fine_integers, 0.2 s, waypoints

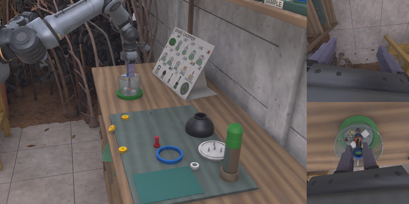R 489 -551 117, 0 0 -100, -94 -34 0, 24. L 666 -11 140, 0 0 -100, 0 100 0, 94. Base. Camera -1030 -706 716, 89 2 -45, 3 -100 0
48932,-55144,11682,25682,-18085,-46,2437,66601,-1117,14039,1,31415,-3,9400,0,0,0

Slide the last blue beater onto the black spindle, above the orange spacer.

48832,-55146,10631,25679,-18082,-47,1796,66602,-1115,14040,0,31415,-2,9400,-3,-2,0
